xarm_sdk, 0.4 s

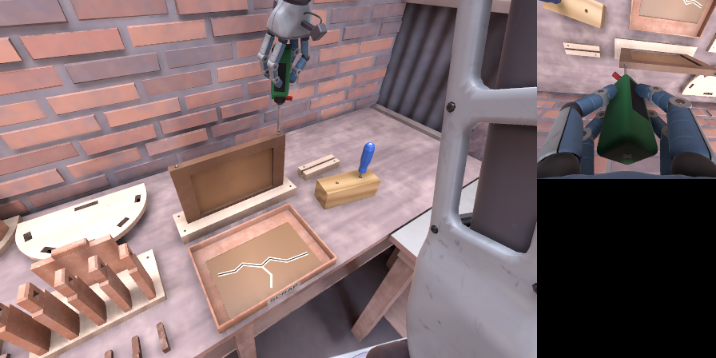R 860 22 388, 19 10 -98, -44 90 1, 22, tips 19 -19 146, 18 19 146, -18 17 146, -18 -18 146. Base. Head -12 41. Camera 289 173 581, 74 -16 -66, -21 -98 0
arm.set_servo_cartesian([860.1, 22.1, 387.6, 179.5, 12.4, -154.2])
arm.set_gripper_position(151)
arm.move_thumb(18.6, -19.0, 145.8)
arm.move_index(18.4, 19.4, 145.8)
arm.move_middle(-18.4, 17.1, 145.6)
arm.move_ring(-18.4, -17.6, 145.6)
base.move(0.0, 0.0, 0.0)
head.move(-11.9, 41.2)

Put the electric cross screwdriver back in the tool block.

arm.set_servo_cartesian([849.3, -5.5, 394.0, 179.4, 11.7, -160.2])
arm.set_gripper_position(51)
arm.move_thumb(17.4, 7.2, 133.7)
arm.move_index(20.4, -20.5, 120.8)
arm.move_middle(-16.4, -18.5, 126.6)
arm.move_ring(-16.4, 15.7, 128.3)
head.move(-11.8, 41.2)
